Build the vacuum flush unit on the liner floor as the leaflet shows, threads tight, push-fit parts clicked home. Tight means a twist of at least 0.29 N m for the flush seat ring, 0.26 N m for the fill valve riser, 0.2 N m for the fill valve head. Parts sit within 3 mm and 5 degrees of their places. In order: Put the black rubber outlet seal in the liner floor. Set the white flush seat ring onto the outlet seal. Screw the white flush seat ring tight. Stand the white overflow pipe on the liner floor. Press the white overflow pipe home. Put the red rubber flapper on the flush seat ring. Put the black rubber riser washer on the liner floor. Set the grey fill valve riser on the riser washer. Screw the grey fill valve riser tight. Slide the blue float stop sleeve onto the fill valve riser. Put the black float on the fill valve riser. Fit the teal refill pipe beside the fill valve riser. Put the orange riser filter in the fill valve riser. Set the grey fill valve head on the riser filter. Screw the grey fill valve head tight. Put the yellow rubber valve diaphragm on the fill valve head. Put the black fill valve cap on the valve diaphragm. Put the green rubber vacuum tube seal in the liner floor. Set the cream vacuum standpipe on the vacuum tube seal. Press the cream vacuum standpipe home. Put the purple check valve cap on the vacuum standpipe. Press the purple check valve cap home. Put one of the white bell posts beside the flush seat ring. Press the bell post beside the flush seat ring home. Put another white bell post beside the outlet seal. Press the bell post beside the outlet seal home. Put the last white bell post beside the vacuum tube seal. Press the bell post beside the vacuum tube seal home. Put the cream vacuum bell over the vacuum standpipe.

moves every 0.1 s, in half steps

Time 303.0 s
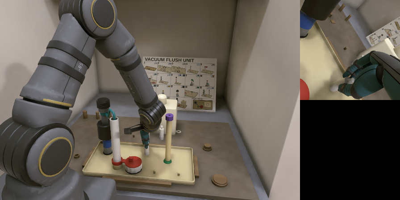C523 R496617418504600503483498599012t513525605i518550605m503549606e471505362

Rt500499500i500502500m500502500
Rt500498500i500502500m500503500
R502498501499500502500t500497500i500503500m500503500
R502484501496500505500i500504500m500504500
R504470501494500508500t499505499i500497500m501496499
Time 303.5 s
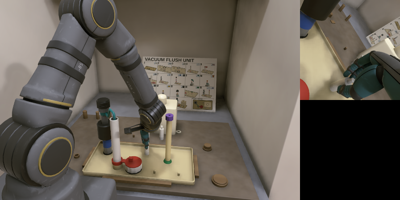C523 R496617418504600503483498599019t513522605i518554605m503554606e471505362

R504470501494500508500t499507500
Ri500495500
Rt500505500i500497500m500498500
Rt501504499i500497499m500499500
Rt500502500i500499500
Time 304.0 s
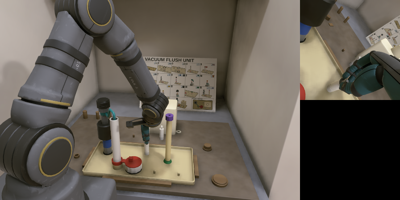C523 R497613418500600500483500599006t513530604i518548605m504548605e470503360

Rt500505498i500497499
R500502500t501510497i499494498m500497499
R500504500t501511496i499493497
R500508500t501504499i500497499m500499500
R500512500i500497499m500499499
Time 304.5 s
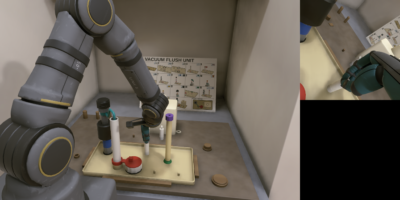C523 R497613417500600500483500599000t513534603i517546604m504547605e470503361

R500516500
R502520501
R501522498t500504498m500499500
R501524498t500506498i500497499
R501524498t501507498i500496499m500498500
